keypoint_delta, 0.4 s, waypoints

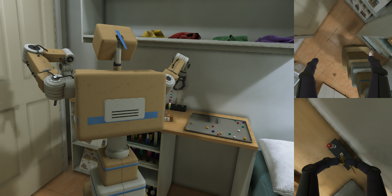R 281 352 1673, -13 96 26, 90 0 44, 10, tips 0 -15 129, 0 12 130. L -494 385 1253, 0 100 0, 91 0 41, 126, tips 0 75 146, 0 -74 147. Base. Camera 521, 1 25 97, 100 -5 0

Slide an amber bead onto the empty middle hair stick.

R500516501509500505491500497t500504498i500494497 L500500500 B500500500
